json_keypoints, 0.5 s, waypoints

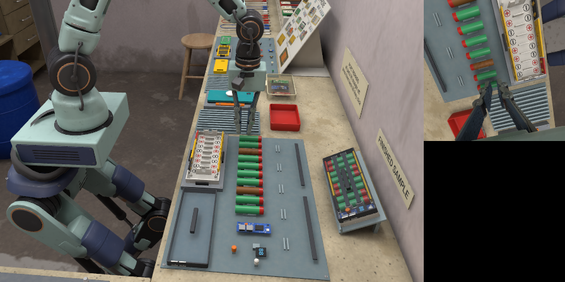R 454 75 864, -1 -1 -100, -100 1 1, 15. Camera 439 -811 1421, -7 82 -57, 100 8 -1
{"arm": {"points": [455.3, 75.6, 984.1, 471.9, 74.6, 864.0, 436.9, 75.1, 864.2]}}

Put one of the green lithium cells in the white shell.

{"arm": {"points": [475.0, 86.5, 973.1, 492.7, 84.8, 853.2, 457.7, 85.2, 853.1]}}
